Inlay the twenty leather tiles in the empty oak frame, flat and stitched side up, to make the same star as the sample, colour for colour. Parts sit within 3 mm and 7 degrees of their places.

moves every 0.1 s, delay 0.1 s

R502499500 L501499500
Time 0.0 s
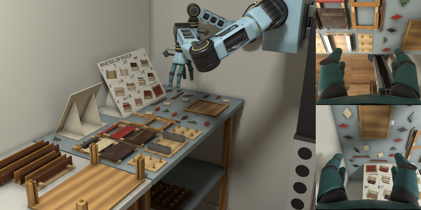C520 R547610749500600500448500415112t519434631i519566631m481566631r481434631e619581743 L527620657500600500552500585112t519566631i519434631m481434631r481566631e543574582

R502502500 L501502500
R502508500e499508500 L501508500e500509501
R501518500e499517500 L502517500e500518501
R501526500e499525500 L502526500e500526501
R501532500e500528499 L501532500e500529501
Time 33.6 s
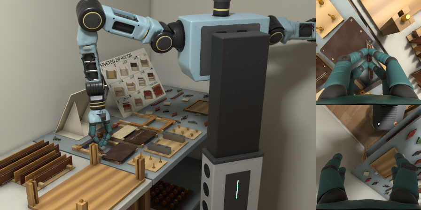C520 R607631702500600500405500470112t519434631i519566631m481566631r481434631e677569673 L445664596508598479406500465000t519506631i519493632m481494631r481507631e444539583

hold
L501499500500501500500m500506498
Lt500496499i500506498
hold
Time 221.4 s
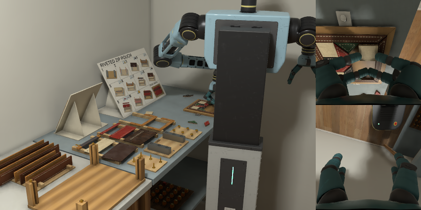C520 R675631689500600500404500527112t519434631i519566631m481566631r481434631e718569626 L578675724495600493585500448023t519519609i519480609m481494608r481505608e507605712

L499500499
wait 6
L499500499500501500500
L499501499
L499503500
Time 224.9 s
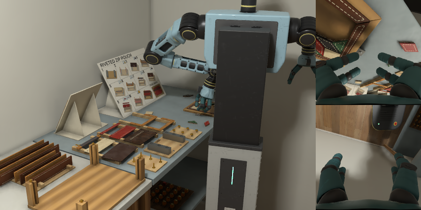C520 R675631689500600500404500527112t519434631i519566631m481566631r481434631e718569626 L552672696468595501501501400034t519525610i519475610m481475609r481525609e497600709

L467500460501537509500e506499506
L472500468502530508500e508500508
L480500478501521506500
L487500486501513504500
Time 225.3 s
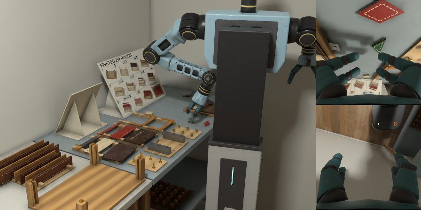C520 R675631689500600500404500527112t519434631i519566631m481566631r481434631e718569626 L541672684462591517460501408034t519525610i519475610m481475609r481525609e497600709

hold
L497500496
hold
hold
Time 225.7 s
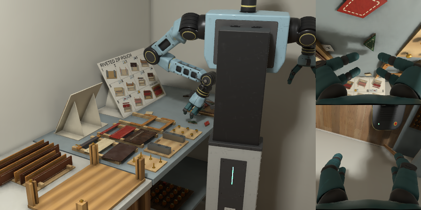C520 R675631689500600500404500527112t519434631i519566631m481566631r481434631e718569626 L539672681462590521453500412034t519525610i519475610m481475609r481525609e498601710

hold
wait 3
L500503499t500499499i500501499m500501499r500499499
L500507499500501500500t500497499i500504498m500504498r500496498
L500511499t500499500i500501500m500501500r500499500
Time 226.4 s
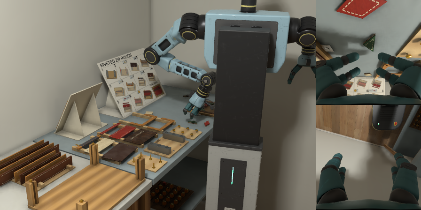C520 R675631689500600500404500527112t519434631i519566631m481566631r481434631e718569626 L539673681462590521453500412032t519524609i519476609m481476609r481524609e499602710

L500512499t500497499i500504499m500504499r500496499
L500511499t500499500i500501500m500501500r500499500
L499509499t500497498i500504498m500504498r500496498
L499507499t500499500i500501500m500501500r500499500
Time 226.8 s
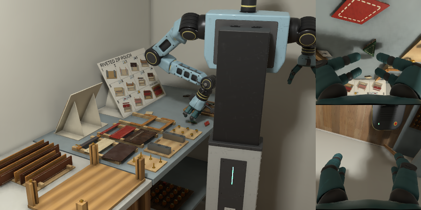C520 R675631689500600500404500527112t519434631i519566631m481566631r481434631e718569626 L539676681461590521452500412027t519522608i519478609m481479608r481522608e500603710

Lt500500501i500500501m500500501r500500501
hold
Lm500499501r500501501
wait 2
Lt500495500i500505500m500505500r500495500
hold
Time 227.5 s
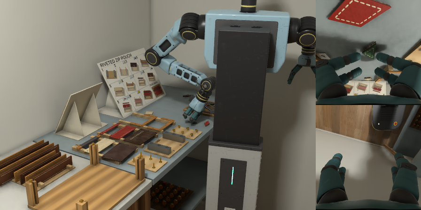C520 R675631689500600500404500527112t519434631i519566631m481566631r481434631e718569626 L539678681462590521452500412027t519522609i519479609m481479609r481521609e500603709

Lt500495500i500505500r500495500
Lt500495500i500505500m500505500r500495500
Lt500495500i500505500m500505500r500495500
Lt500495500i500505500m500505500r500495500
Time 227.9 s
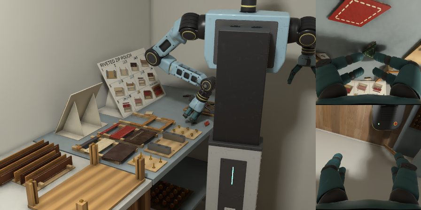C520 R675631689500600500404500527112t519434631i519566631m481566631r481434631e718569626 L539678681462590521452500412016t519516609i519484609m481484609r481516609e500603709

Lt500500499i500501499m500505500r500495500
L499501500t500500499m500505500r500495500
Li500501499m500505500r500495500
Lm500505500r500495500
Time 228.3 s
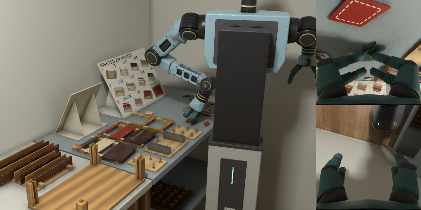C520 R675631689500600500404500527112t519434631i519566631m481566631r481434631e718569626 L539678681462590521452500412014t519515610i519485610m481490609r481510609e500603709

Lm500505500r500495500
Lt500498499i500502499m500501499r500499499
Lt500497498i500505497m500502497r500498497
Lt500495497i500507495m500504495r500496495
L499498499
L499495499i500508496m500504497r500496497
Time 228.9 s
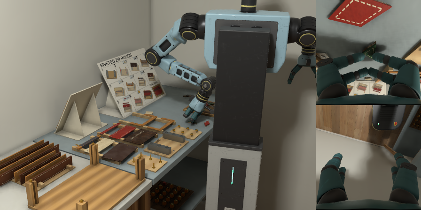C520 R675631689500600500404500527112t519434631i519566631m481566631r481434631e718569626 L539678681462590521452500412013t519515609i519485609m481494608r481506608e500603709

L502489501500497500500
L506483506500491500500
L513482513500483500500e506493512
L520488520500474500500e514491519
